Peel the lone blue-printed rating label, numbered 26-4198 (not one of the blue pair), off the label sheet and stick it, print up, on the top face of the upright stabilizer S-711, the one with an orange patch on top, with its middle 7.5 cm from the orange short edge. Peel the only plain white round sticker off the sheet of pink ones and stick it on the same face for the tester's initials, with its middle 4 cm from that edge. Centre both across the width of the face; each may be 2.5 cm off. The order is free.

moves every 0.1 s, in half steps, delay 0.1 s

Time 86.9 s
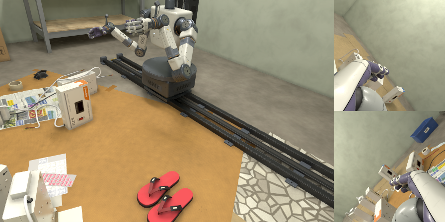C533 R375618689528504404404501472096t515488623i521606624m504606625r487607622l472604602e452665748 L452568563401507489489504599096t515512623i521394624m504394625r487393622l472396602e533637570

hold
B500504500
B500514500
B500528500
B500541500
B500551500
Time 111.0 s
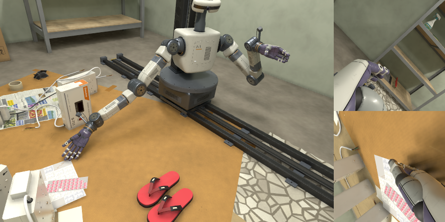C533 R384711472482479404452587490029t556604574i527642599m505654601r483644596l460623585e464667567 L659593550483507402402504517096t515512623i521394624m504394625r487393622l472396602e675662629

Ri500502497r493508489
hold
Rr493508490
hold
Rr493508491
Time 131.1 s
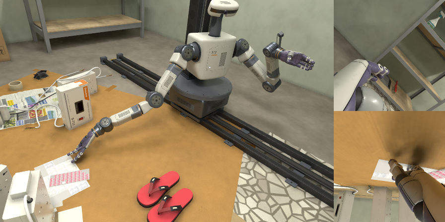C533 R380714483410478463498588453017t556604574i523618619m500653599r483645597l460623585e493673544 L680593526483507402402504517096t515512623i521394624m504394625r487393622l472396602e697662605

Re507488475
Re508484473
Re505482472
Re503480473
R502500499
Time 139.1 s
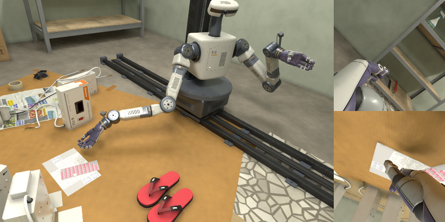C533 R392705486419479446489597478000t562598578i523580607m505591612r486585608l467578596e513675534 L680593526483507402402504517096t515512623i521394624m504394625r487393622l472396602e697662605

Rr500496498l501495497
Rt501499501r500498498
R499498498501498502500
R495490496505496504500l500499500e494506512
R488478494510492510500
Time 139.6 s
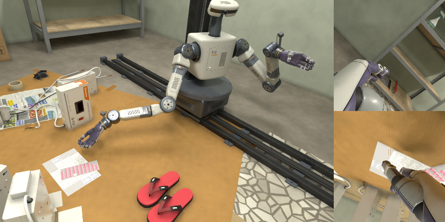C533 R392704485419478445489597479000t564596580i523580605m505584611r487578606l468569591e513675534 L680593526483507402402504517096t515512623i521394624m504394625r487393622l472396602e697662606

R483464490517488517500
R478456483523484523500e471508525
R481448477528478526500e464510535
R484446470536474531500e458510542
R491444463543472536500e453508545
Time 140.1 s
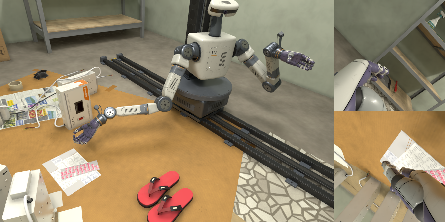C533 R388695482430477433475597492000t565595580i523580605m505584611r487578606l468568591e507677540 L680593526483507402402504517096t515512623i521394624m504394625r487393622l472396602e697662606

R499450457548468540500e448506551
R510462451554464542500e444502556
R520476449561462545500e439496560
R530494449567460546500e438490561
R537508449568460548500e435482558
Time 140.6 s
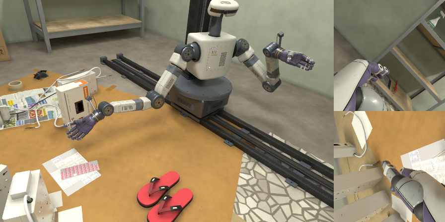C533 R391685468462496407437574523000t565595580i523580605m505584611r487578606l468568591e494678552 L680593526483507402402504517096t515512623i521394624m504394625r487393622l472396602e697662606

R541518451567458550500e434474552
R545526453568456555500e433464544
R549534458566454556500e436456538
R547546469565454554500e440452530
R544562486566454552500e444450525
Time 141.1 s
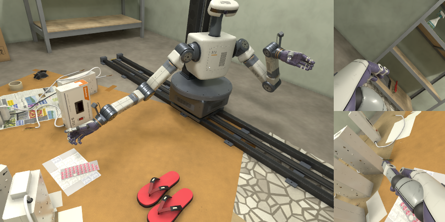C533 R404693456489542410404520521000t565595580i523580605m505584611r487578606l468568591e478671564 L680593526483507402402504517096t515512623i521394624m504394625r487393622l472396602e697662606

R535574505566456549500e449448521
R527580520565458547500e454448515
R518582536563460544500e458448513
R507578549558464540500e465450513
R499572557553468536500e470454506
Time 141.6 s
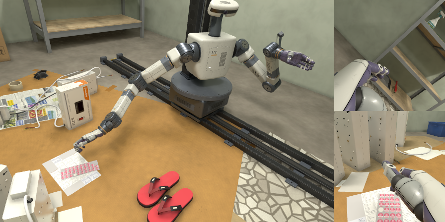C533 R411714462490581443404476483000t565595580i523580605m505584611r487578606l468568591e465658569 L680593526483507402402504517096t515512623i521394624m504394625r487393622l472396602e697662605

R493564559550470533500e475458503
R489552557544476528500e480464499
R485542552536480523500e484468499
R485530545530484518500e487474499
R488522535522488514500e492482499
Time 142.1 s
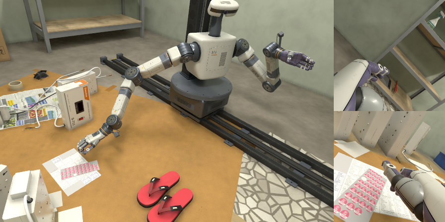C533 R408728477476593473420465451000t565595580i523580605m505584611r487578606l468568591e460649570 L680593526483507402402504517096t515512623i521394624m504394625r487393622l472396602e697661606

R493512522513492508500
R495506511
R500502503503500500500
hold
hold
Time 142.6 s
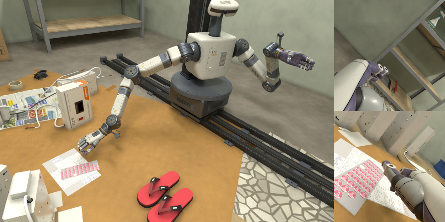C533 R406731482472594480424466444000t565595580i523580605m505584611r487578606l468568591e458646570 L680593526483507402402504517096t515512623i521394624m504394625r487393622l472396602e697662606

hold
R499500498m499492504
Rm499493504
Rm500496504
Rm500502504
Rm500504504
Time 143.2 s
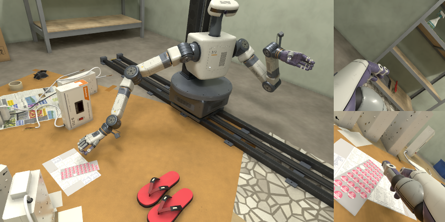C533 R406731481472594480424466444000t565595580i523580605m504578615r487578606l468568591e458646569 L680593526483507402402504517096t515512623i521394624m504394625r487393622l472396602e697662606

Rm500504504
Rm500504504
Rm500505503
Rm500505503
Rm500505503
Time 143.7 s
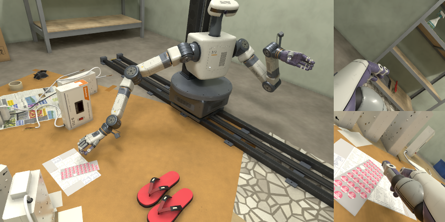C533 R406731481472594480424466445000t565595580i523580605m504585622r487578606l468568591e458646569 L680593526483507402402504517096t515512623i521394624m504394625r487393622l472396602e697661606

Rm500504502
hold
hold
R485514482500494497500
R468528461502488496500
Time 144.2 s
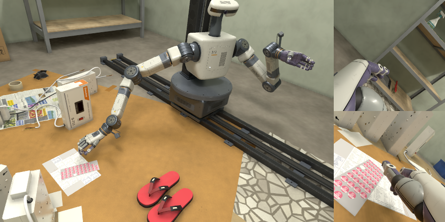C533 R406731481472594480424466444000t565595580i523580605m504590625r487578606l468568591e458646569 L680593526483507402402504517096t515512623i521394624m504394625r487393622l472396602e697662606

R463534458500488497500
R474528470
R487524485500498500500
R494516492
R499512498
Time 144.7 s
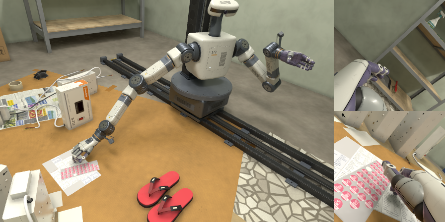C533 R400738474476595479428468439000t565595580i523580605m504591625r487578606l468568591e468655556 L680593526483507402402504517096t515512623i521394624m504394625r487393622l472396602e697661606

R500508500
R501506502
R505504504
R507504507m500500501
R509502509
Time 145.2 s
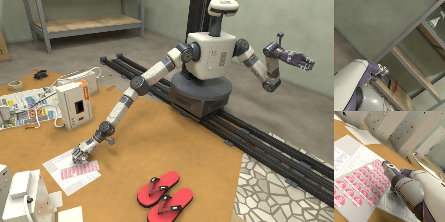C533 R400739474475595479428467439000t565595580i523580605m504592625r487578606l468568591e470657554 L680593526483507402402504517096t515512623i521394624m504394625r487393622l472396602e697662606

R510502510m500497501
R510502510m500494501
R510502510m500492500
R512504514m500491499
R517506517m500491498
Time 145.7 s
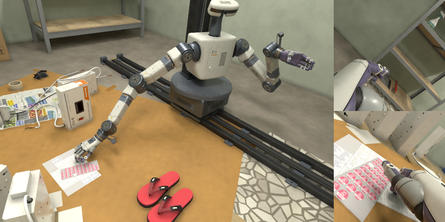C533 R402739476475594478428467439000t565595580i523580605m504590626r487578606l468568591e467656560 L680593526483507402402504517096t515512623i521394624m504394625r487393622l472396602e697662606

R519506521m500494497
R522506524m500497498
R523504525m499502500
R519502521m499506502
R511502512m500506502
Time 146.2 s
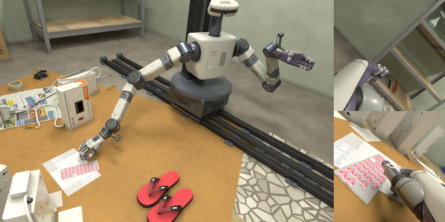C533 R407739482475594479428467439000t565595580i523580605m504589624r487578606l468568591e463655568 L680593526483507402402504517096t515512623i521394624m504394625r487393622l472396602e697662606

Rm501505502
Rm501503503
Rm501500502
R500500500m501495501
R500490500m500491498e487480499
R500476500m500491498
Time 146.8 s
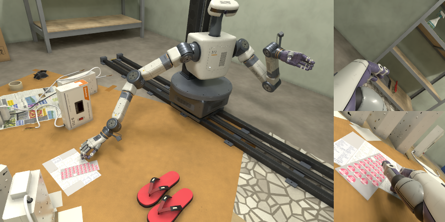C533 R408739482475594479428467439000t565595580i523580605m505594627r487578606l468568591e462654570 L680593526483507402402504517096t515512623i521394624m504394625r487393622l472396602e697661606

R500476497
Rm500498500
hold
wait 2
Rm500486499
Rm499487500
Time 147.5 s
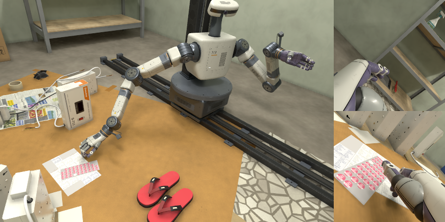C533 R408736482475595479428468439000t565595580i523580605m505585625r487578606l468568591e460649570 L680593526483507402402504517096t515512623i521394624m504394625r487393622l472396602e697662605

hold
hold
hold
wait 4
Re505510507
Re513528518
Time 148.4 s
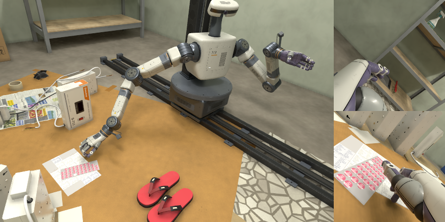C533 R408736482475595479428468439000t565595580i523580605m504572625r487578606l468568591e460649570 L680593526483507402402504517096t515512623i521394624m504394625r487393622l472396602e697662605

Re522544524
Re527550525
Re531550520
Re533550516
Re537550511
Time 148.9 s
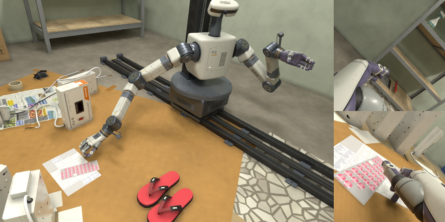C533 R408736482476595479428468439000t565595580i523580605m504572625r487578606l468568591e465659575 L680593526483507402402504517096t515512623i521394624m504394625r487393622l472396602e697662605

Re541550506
Re543548502
Re544544496
R489500488502498499500e524520475
R471498469503496498500e495482445
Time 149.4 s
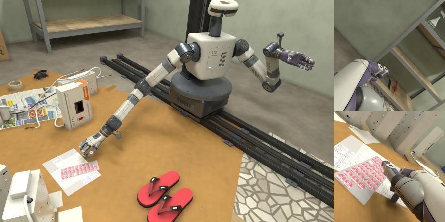C533 R408736482476595479427468439000t565595580i523580605m504572625r487578606l468568591e474671576 L680593526483507402402504517096t515512623i521394624m504394625r487393622l472396602e697662605

R458494454504494495500e474452418
R453492450505494494500
R462500460504496495500
R470506475
R483514490
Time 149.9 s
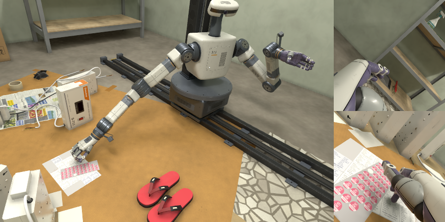C533 R400736473480596481429473435000t565595580i523580605m504572625r487578606l468568591e472661556 L680593526483507402402504517096t515512623i521394624m504394625r487393622l472396602e697662606

R490510497e526478433
R497508500500502503500e521484451
R501508502e513492474
R502508503m501501500e501506504
R506510505502498499500m501502500e489518532
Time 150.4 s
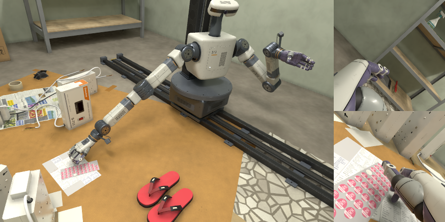C533 R397737471479596481429472436000t565595580i523580605m504572625r487578606l468568591e477656542 L680593526483507402402504517096t515512623i521394624m504394625r487393622l472396602e697661606

R510510507m501502501e484522550
R512508511
R514508512m500499502
R514508512m500495501
R514508512m499489499
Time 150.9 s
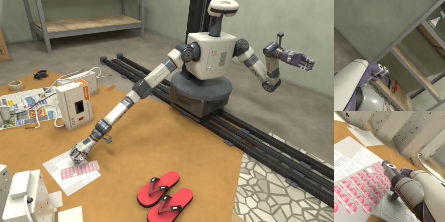C533 R398737472479596481429472435000t565595580i523580605m504577626r487578606l468568591e474660552 L680593526483507402402504517096t515512623i521394624m504394625r487393622l472396602e697662606

R514510517m500486497
R517510520
R518512522
R521510522
R519510523m500495500
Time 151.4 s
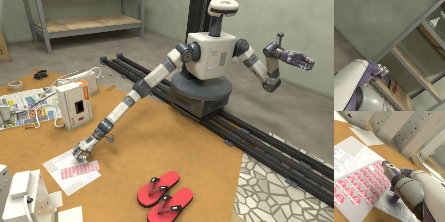C533 R401737475479596480430472435000t565595580i523580605m504569625r487578606l468568591e473664561 L680593526483507402402504517096t515512623i521394624m504394625r487393622l472396602e697662606

R515510521e497508534
Re495502518
hold
hold
hold
